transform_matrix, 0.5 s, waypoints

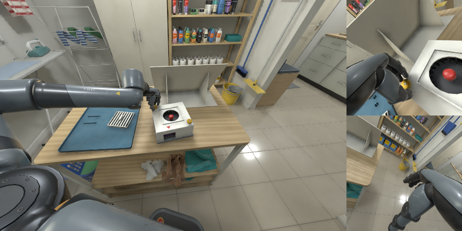R 381 -418 372, 1 0 -100, 100 1 1, 96, tips 17 -13 122, 29 106 123, 6 107 125, -18 107 121. L 559 234 111, 0 -1 -100, -100 1 0, 29, tips 16 -24 123, 26 -69 124, 6 -69 124, -13 -41 65. Base. Head 15 45. Camera 128 21 512, 68 18 -71, 25 -97 0
right matrix: -0.005 1.000 0.009 0.381 1.000 0.005 0.000 -0.418 0.000 0.009 -1.000 0.372; gripper: 0.096; thumb: 0.017 -0.013 0.122; index: 0.029 0.106 0.123; middle: 0.006 0.107 0.125; ring: -0.018 0.107 0.121
left matrix: -0.009 -1.000 -0.004 0.559 -1.000 0.009 -0.010 0.234 0.010 0.004 -1.000 0.111; gripper: 0.029; thumb: 0.016 -0.024 0.123; index: 0.026 -0.069 0.124; middle: 0.006 -0.069 0.124; ring: -0.013 -0.041 0.065
base: 0.000 0.000 0.000
head: 0.254 0.790

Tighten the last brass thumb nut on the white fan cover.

right matrix: -0.014 1.000 0.009 0.381 1.000 0.014 0.001 -0.418 0.001 0.009 -1.000 0.371; index: 0.029 0.106 0.124
left matrix: 0.809 -0.588 0.002 0.562 -0.588 -0.809 -0.007 0.233 0.006 0.005 -1.000 0.109; gripper: 0.021; thumb: 0.017 -0.029 0.123; index: 0.026 -0.066 0.124; middle: 0.006 -0.065 0.124; ring: -0.013 -0.040 0.067
base: 0.000 0.000 0.001
